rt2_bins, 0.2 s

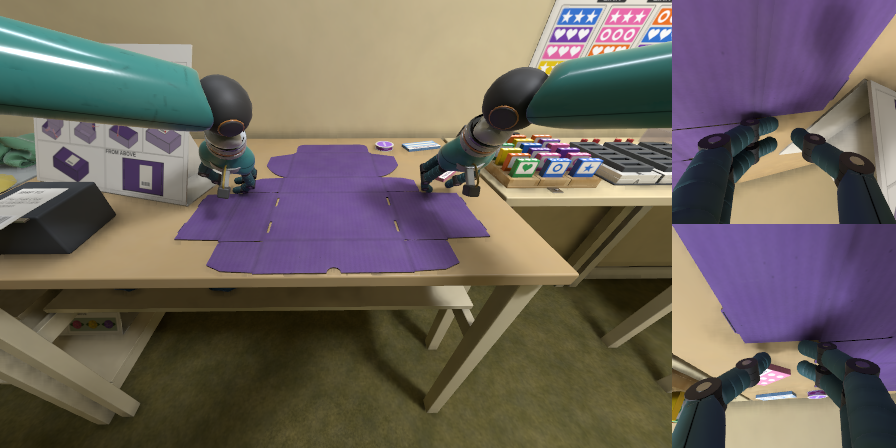R 670 -228 784, 58 0 -81, 1 100 0, 26, tips 0 -22 145, 12 22 147, -12 21 147. L 665 230 786, 53 35 -77, -19 94 29, 12, tips 0 16 145, 12 -14 147, -12 -14 147. Base. Head 0 38. Camera 194 0 1042, 79 0 -62, 0 -100 0

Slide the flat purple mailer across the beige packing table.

0 106 129 128 128 128 128 199 128 128 128 128 128 128 128 128 128 106 128 128 128 128 128 227 128 128 128 128 128 128 128 128 128 128 128 128 128 128
